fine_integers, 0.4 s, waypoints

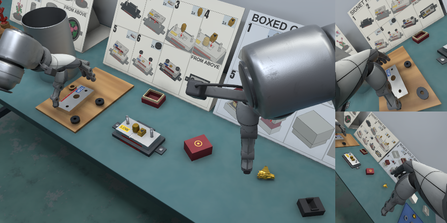R 384 -411 282, 0 0 -100, 100 0 0, 104, tips 9 -10 133, 25 112 135, 7 113 135, -11 113 131. L 644 79 52, 1 -5 -100, -97 25 -2, 104, tips 8 19 128, 25 -120 130, 6 -121 130, -11 -122 126. Base. Camera -11 -396 688, 70 21 -69, 28 -96 -1
38429,-41078,28174,-22174,-22193,-8,10370,876,-995,13308,2490,11224,13492,654,11267,13535,-1139,11307,13135,64440,7899,5228,19095,-24609,738,10370,776,1923,12758,2512,-12015,13000,639,-12131,12977,-1110,-12213,12594,0,0,0

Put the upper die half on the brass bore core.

38364,-41099,28188,-22183,-22198,-4,10370,876,-993,13308,2491,11221,13493,655,11266,13535,-1140,11305,13136,64436,7920,2197,19072,-24545,755,10370,770,1840,12794,2543,-12114,12948,639,-12120,12939,-1111,-12210,12598,4,4,1
